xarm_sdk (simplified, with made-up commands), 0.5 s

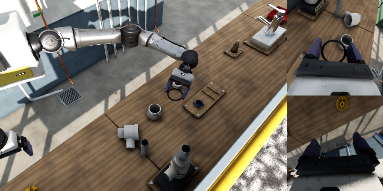R 517 7 233, 0 0 -100, 0 -100 0, 94. L 457 667 132, 51 -71 -47, -81 -58 0, 71. Base. Camera 934 282 901, -55 26 -80, 43 90 0
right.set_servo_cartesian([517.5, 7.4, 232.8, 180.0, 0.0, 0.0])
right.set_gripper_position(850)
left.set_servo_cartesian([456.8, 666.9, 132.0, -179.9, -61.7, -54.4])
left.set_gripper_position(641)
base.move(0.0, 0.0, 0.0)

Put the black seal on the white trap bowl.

right.set_servo_cartesian([517.5, 7.4, 233.0, 180.0, 0.0, 0.0])
left.set_servo_cartesian([448.1, 571.6, 101.9, -180.1, -61.9, -85.9])
left.set_gripper_position(551)
